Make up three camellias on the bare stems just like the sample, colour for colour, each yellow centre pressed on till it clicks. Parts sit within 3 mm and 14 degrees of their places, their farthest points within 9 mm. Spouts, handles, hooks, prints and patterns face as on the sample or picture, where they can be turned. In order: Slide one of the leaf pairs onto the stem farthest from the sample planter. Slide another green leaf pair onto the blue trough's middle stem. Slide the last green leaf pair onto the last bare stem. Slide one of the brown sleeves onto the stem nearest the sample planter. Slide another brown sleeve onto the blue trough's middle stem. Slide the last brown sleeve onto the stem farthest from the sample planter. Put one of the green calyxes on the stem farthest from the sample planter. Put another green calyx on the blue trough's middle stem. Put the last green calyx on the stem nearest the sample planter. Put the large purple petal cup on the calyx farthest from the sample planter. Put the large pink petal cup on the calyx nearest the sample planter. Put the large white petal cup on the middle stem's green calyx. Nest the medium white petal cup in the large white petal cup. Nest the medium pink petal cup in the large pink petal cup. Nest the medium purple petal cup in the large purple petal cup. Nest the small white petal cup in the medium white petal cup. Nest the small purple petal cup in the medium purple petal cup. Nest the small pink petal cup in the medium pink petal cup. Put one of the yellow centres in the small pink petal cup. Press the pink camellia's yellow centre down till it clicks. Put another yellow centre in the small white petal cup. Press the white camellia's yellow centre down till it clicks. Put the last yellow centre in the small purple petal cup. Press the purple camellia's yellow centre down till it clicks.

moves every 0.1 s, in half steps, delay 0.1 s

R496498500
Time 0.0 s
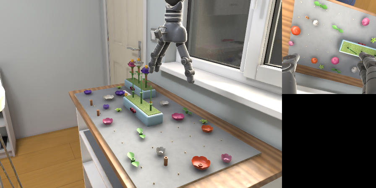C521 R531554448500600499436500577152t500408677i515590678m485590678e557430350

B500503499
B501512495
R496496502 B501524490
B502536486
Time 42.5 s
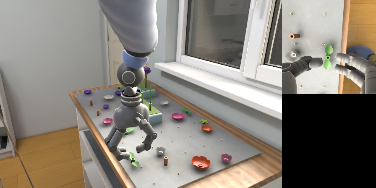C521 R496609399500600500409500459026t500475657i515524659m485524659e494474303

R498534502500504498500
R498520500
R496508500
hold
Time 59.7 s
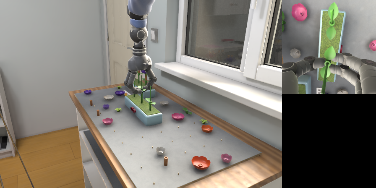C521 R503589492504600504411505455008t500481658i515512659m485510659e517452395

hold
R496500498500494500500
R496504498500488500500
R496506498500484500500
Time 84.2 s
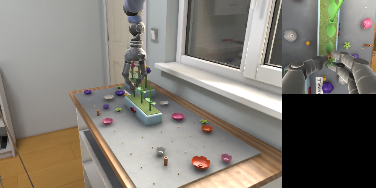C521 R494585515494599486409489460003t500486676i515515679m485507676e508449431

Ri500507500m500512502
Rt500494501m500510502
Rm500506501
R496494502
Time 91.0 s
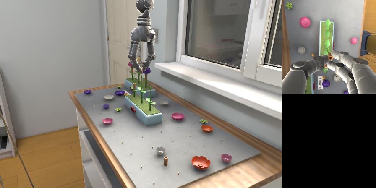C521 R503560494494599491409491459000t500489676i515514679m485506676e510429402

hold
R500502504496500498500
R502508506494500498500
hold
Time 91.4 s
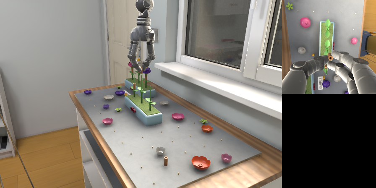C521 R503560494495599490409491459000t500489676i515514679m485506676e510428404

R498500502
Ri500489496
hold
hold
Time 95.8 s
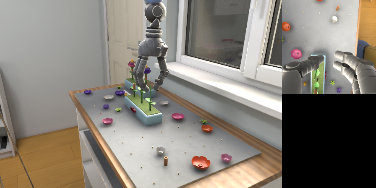C521 R513569445494599490409491459024t500476677i515523678m485522678e511434356

R516534406e486524414
R514538406e486550404
R514542406500500500500e484568400
R514548406e480560410
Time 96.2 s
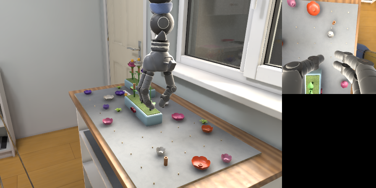C521 R517577426494599490409491459024t500476677i515523678m485522678e508439341

R516550408500500498500e476542420
R514554418e476556424
R510558426e478568432
R508558444
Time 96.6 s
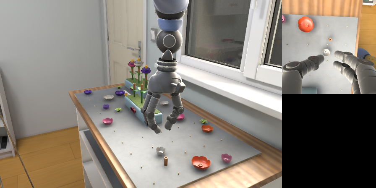C521 R521590405494599491409491459024t500476677i515523678m485522678e502455319

R506550466e490548470
R500528486e496532486
hold
hold
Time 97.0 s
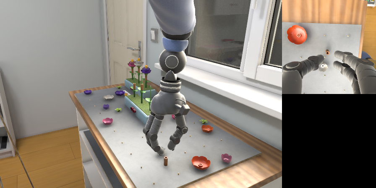C521 R522599398494599490409491459024t500476677i515523678m485522678e501461316

hold
R500520502502500498500
R500542502e502540500
R500548500e500552494
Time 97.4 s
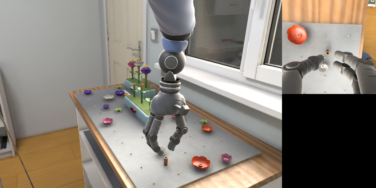C521 R522601398495599491409492459024t500476677i515523678m485522678e501461316

R498540500e502538500
R498520502
R496504502
hold
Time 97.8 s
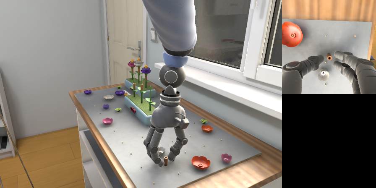C521 R523609398495599491409492459024t500476677i515523678m485522678e502468317

hold
Rt500504500i500496500m500495500
Rt500505500i500495500m500494500
Rt500505500i500495500
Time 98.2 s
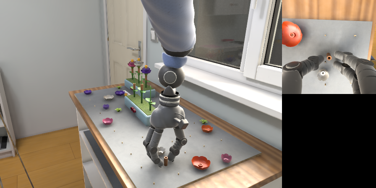C521 R522610398495599491409492458021t500477677i515521678m485520678e502469316

Rt500505500i500495500m500494500
Rt500505500i500495500m500494500
Rt500505500i500495500m500494500
Rt500505500i500495500m500494500
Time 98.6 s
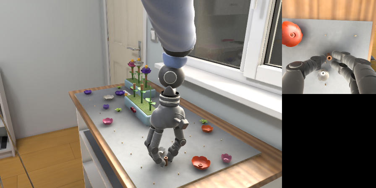C521 R522610398495599491409492458008t500484677i515515678m485513679e502469316

Rt500505500i500495500m500494500
Rt500501499i500499499m500499499
Rt500503498i500497498m500498498
Rt500506497i500495497m500497498
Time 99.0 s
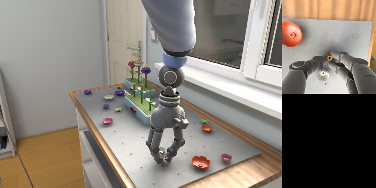C521 R522610398495599491409492458002t500486677i515513678m485508678e502469316

Rt500507497i500494498m500496498
R498494502i500494498
R498482502i500493498
R496466504
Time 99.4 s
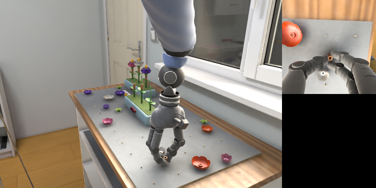C521 R523609398495599491409492458000t500488676i515513678m485505676e502468316

R494446522m500499500
R492432544
R490428564
R488430576e524468552
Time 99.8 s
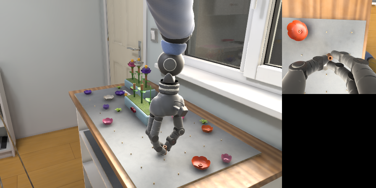C521 R522599403496600491409492458000t500488676i515513678m485504676e502465317

R486434582500500502500e526466562
R486436584e524468562
R486438586e524468570
R486440586e522446578
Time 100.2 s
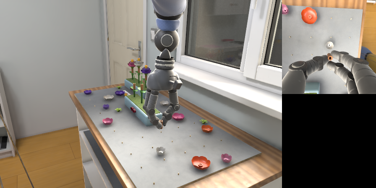C521 R520586420495600491409492459000t500488676i515513678m485504676e507457330

R486442590e520442584
R486446590e516456578
R486448590e514466578
R486448592e508444586
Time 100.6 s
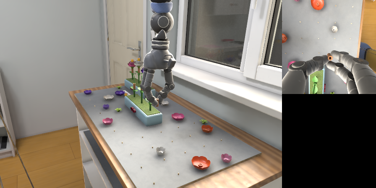C521 R517574439495599491409492459000t500488676i515513678m485504676e512446347

R486452594e506446590
R484456594e506466586
R484468594i500492497e506486584
R486480590e506496580
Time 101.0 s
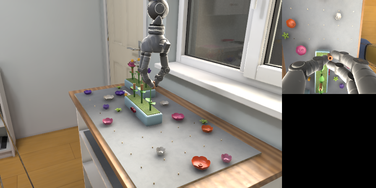C521 R514564459495599491409492459000t500488676i515513678m485504676e513436367

R488502566e506510560
R492520536
R494518514
hold
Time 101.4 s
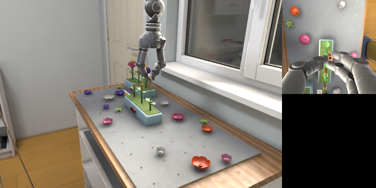C521 R512565473495599491409491459000t500488676i515513678m485504676e514437381

hold
hold
R500504502496500500500
R504510502492500500500
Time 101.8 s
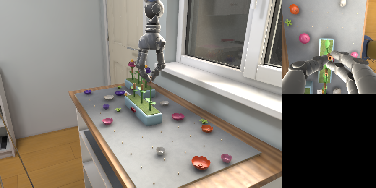C521 R512565473495599491409492459000t500488676i515513678m485504676e514437381

hold
R498500502
hold
hold
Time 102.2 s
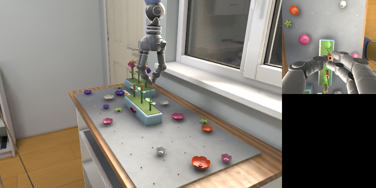C521 R513567474495599488409490459000t500488676i515513678m485504676e514437385

hold
R496502502498500500500
R496506502496500502500
R496508502
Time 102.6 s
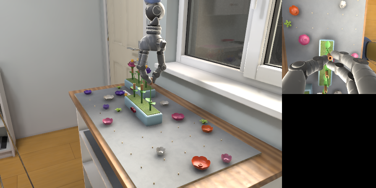C521 R513567474494599487409490459000t500488676i515513678m485504676e514438386

R498512500
R498524498
R496538500
R496552502
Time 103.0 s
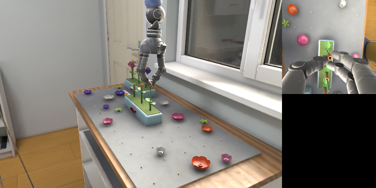C521 R513570474494599486409488459000t500488676i515513678m485504676e515440387

R498562500t500504499i500491496e508538512
R498554500
R498536500
R496516500
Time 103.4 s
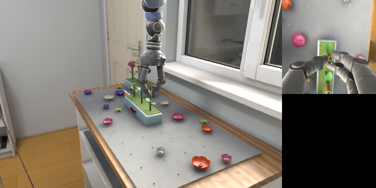C521 R513583474493599486409488459000t500488676i515513678m485504676e516447390

R496504500
hold
hold
Ri500492497
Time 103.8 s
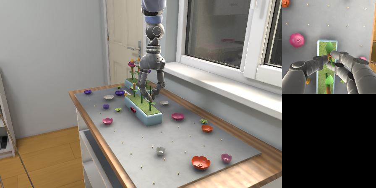C521 R513585474494599486409489459000t500488676i515513678m485504676e517448390

Rt500494503i500504502m500512505
Rt500468509i500521506m500536510
Rt500439506i500555506m500563508
Rt500436501i500562502m500566501
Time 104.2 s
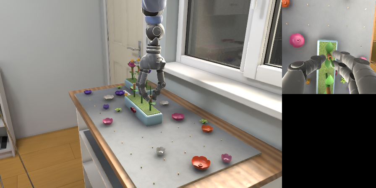C521 R513585473494599486409489459029t500471683i515523682m485524684e517448390

Rt500455495
Rt500473492i500528494m500527494
Rt500486494i500519494m500517494
Rt500491496i500513496
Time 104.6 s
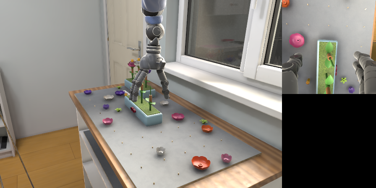C521 R513585473494599486409489459145t500414679i515580681m485582682e517448390

R498492500t500501498i500502497m500502497
R498470500t500511500i500490499m500491499
R496446502t500512500m500489500
R496426502t500513500i500489500m500489500
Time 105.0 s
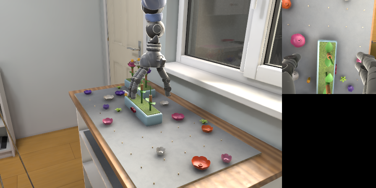C521 R513582473494599487409489459143t500416677i515581678m485582679e516447389

R500416500500502500500i500489500m500490500e490452484
R512420498502512500500t500506500i500488500m500490500
R526434496502524498500t500505500i500489500m500490500
R546466494502532498500t500506500i500489500m500490500
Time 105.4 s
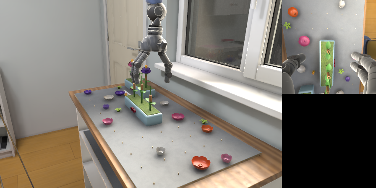C521 R515565473494599488407490465120t500427677i515568678m485570679e514437385

R564496494502536498500t500507500i500488500m500490500
R570520492502536498500t500507500i500488500m500490500
R568528492502536498500t500508500i500488500m500489500e506528490
R564532494504536496500t500508500i500488497m500489500
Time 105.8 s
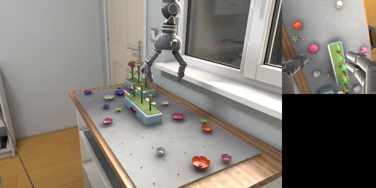C521 R529566472492599492401491490099t500434677i515555678m485558679e515440380

R562534492504538494500t500509500i500488492m500489498
R560538492502536494500t500509499i500488486m500489492
R560540492502536494500t500509500i500488485m500488487
R558544494502536494500t500509499i500496493m500487484
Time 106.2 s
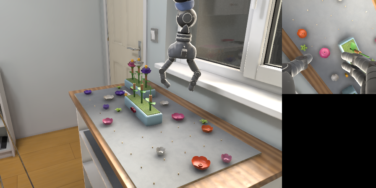C521 R543574470493600496402494517073t500445677i515538668m485544674e516446378

R558544492502536494500t500512491i500497495m500494491
R556546494502538494500t500512487i500498498m500497494
R554546494502538494500t500512484m500498498
R550550494502536494500t500510493i500499499m500498498e504542512
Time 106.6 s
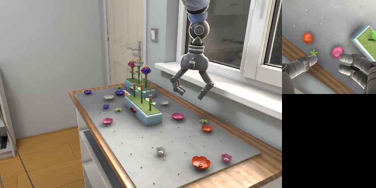C521 R556585469495600498410496544052t500460667i515533661m485534661e518456378

R550552494502536494500t500512499i500491496m500490496
R546552496500536494500t500498502i500500499m500499499
R542554496500536494500t500500497i500499500m500499500
R532556498500532494500t500506494i500495499m500495499
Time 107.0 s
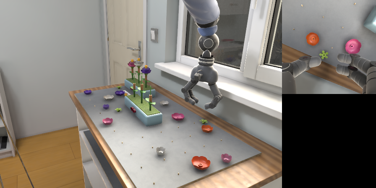C521 R567597467497600499425499567039t500467663i515529659m485529659e518464381

R520548498500526494500t500500496i500502501m500503501
R508528500500516496500i500503501
R500506500
hold
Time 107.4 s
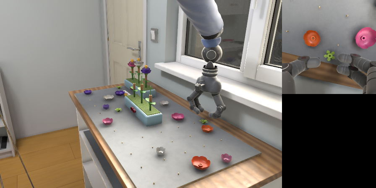C521 R572605467500600499437500578041t500468658i515531660m485531660e519473383

hold
hold
hold
R498518500500514500500
R498540500502524500500
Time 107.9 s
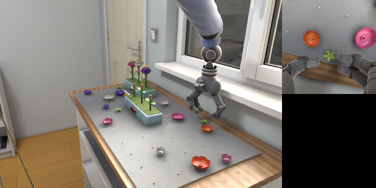C521 R572605467500600500437500578043t500466658i515532660m485532660e519473383

R498548500502518500500
R500540500
R496524502
hold
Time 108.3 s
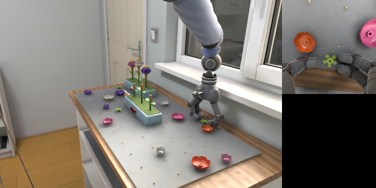C521 R572615467500600500447500585043t500466658i515532660m485532660e519480384

hold
Rt500506500i500496500m500496500
Rt500507500m500495500
Ri500495500
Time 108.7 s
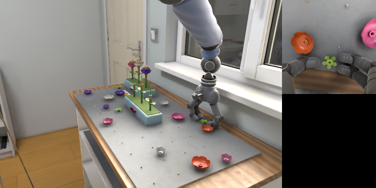C521 R572616467500600501447500585042t500467658i515532660m485532660e518481384

Ri500496500m500495500
Ri500496500m500495500
Rt500502501i500496501
Rt500497501i500496501m500496501
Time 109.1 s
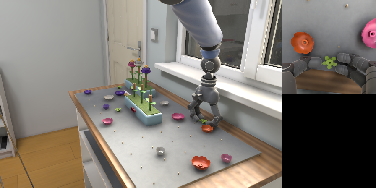C521 R572616467500600500447500585031t500472658i515527659m485526660e518481384

Ri500496500m500496500
Rt500497500i500495500m500495500
Ri500495500m500495500
Ri500495500m500495500
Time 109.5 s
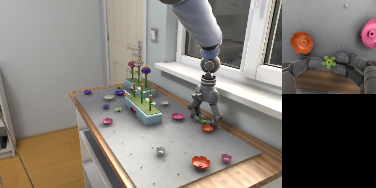C521 R572616467500600500447500585028t500471658i515523660m485521660e518481384

Ri500495500m500495500
Ri500495500m500495500
Ri500495500m500495500
Ri500495500m500495500
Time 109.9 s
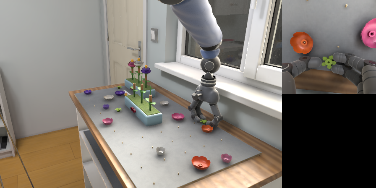C521 R572616467500600501447500585023t500471658i515517660m485516660e518481384

Ri500495500m500495500
Ri500495500m500495500
Ri500495500m500495500
Ri500495500m500499500
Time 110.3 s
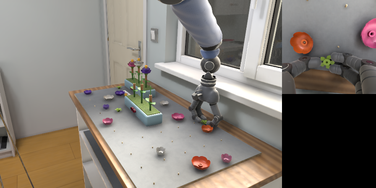C521 R572616467500600501447500585018t500471658i515512660m485511660e518481384

Rt500506500i500500499
Rt500508499i500500499m500499499
Rm500498499
R498498500t500507499i500497499m500495498
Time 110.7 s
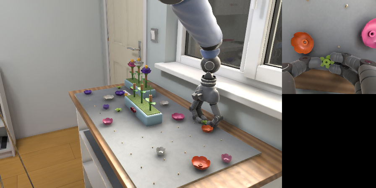C521 R572616467500600500447500585016t500472658i515511660m485511661e518481384

R496484500m500495498
R496466500500498500500
R490452500500484500500
R480446502500470500500e502462496
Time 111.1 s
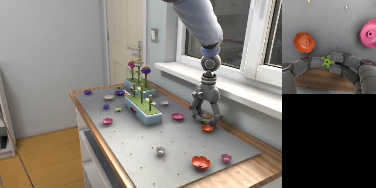C521 R572612467500600501445500584015t500474659i515512660m485511661e519477382

R472446504500464500500t500505499i500496499m500496499e502458496
R466448504498462500500
R462452504498464500500t500504498
R460458504500464500500m500496498
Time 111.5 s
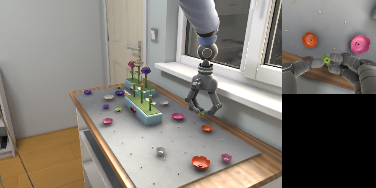C521 R567602467500600500427500569011t500476659i515510660m485509661e519469380

R460458504500464500500
R458458504500464502500
R454458504500464502500
R456458504500464500500e496464496
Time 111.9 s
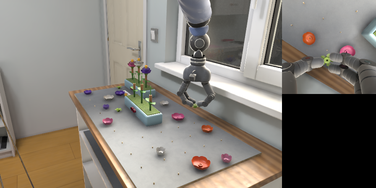C521 R557593468500600501410500544011t500476659i515510661m485509661e518460375

R454462504498462500500e496466500
R454462506498462500500e496470500
R452462506500464502500
R452464504500464502500
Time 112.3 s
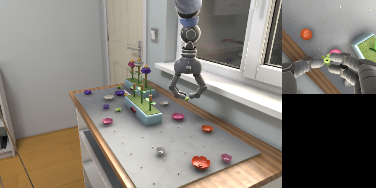C521 R548585469501600500401501517011t500476659i515510661m485509661e517452374

R452466504500464500500
R452466506498464500500
R450466506498464502500
R450468506500464502500
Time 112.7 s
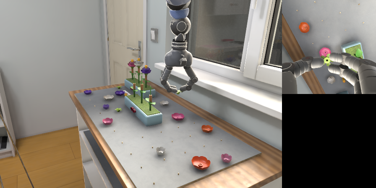C521 R538578470500600500401501490011t500476659i515510661m485509661e516446373

R448470506500464500500
R448470506500464500500e494472502
R448472506500464502500
R448474506500464502500
